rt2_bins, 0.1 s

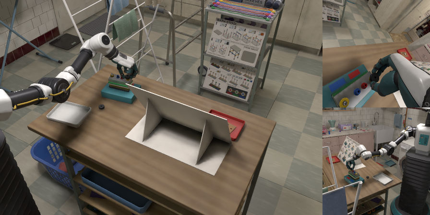R 616 -504 126, 0 1 -100, 22 -98 -1, 19, tips 13 30 124, 24 63 124, 6 63 124, -10 41 56, -22 41 51. Base. Camera -612 -786 993, 76 7 -65, 9 -100 -1

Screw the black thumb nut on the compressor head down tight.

0 128 128 128 128 128 129 240 126 121 130 129 130 129 128 131 129 128 128 128 128 128 128 128 128 128
